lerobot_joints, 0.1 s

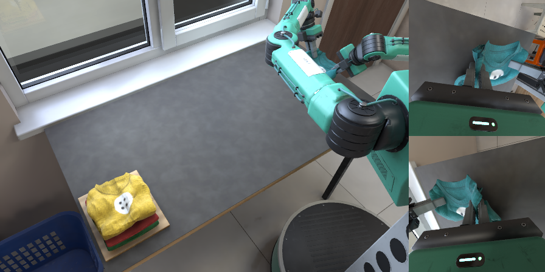R joints 71 27 -82 113 45 -83 149, 582 -20 81, 49 14 -86, -77 -39 -51, 7. L joints 82 8 -87 43 112 -97 -31, 694 32 80, -43 -29 -86, -80 -32 51, 9. Torso joints 508. Base. Camera -366 686 921, 63 -12 -77, -16 -99 2
{"right_j1.pos": 70.9, "right_j2.pos": 27.1, "right_j3.pos": -82.1, "right_j4.pos": 112.9, "right_j5.pos": 45.1, "right_j6.pos": -83.5, "right_j7.pos": 148.7, "right_grip.pos": 6, "left_j1.pos": 81.8, "left_j2.pos": 8.1, "left_j3.pos": -86.5, "left_j4.pos": 42.9, "left_j5.pos": 111.7, "left_j6.pos": -97.0, "left_j7.pos": -31.1, "left_grip.pos": 8, "t1.pos": 508.0, "forward.pos": 0.0, "left.pos": 0.0, "turn_left.pos": 0.0}

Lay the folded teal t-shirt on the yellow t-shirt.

{"right_j1.pos": 71.5, "right_j2.pos": 27.3, "right_j3.pos": -81.2, "right_j4.pos": 113.8, "right_j5.pos": 46.2, "right_j6.pos": -83.6, "right_j7.pos": 147.8, "right_grip.pos": 6, "left_j1.pos": 82.5, "left_j2.pos": 9.1, "left_j3.pos": -86.2, "left_j4.pos": 44.8, "left_j5.pos": 112.0, "left_j6.pos": -97.9, "left_j7.pos": -28.9, "left_grip.pos": 6, "t1.pos": 508.1, "forward.pos": 0.0, "left.pos": 0.2, "turn_left.pos": 0.0}
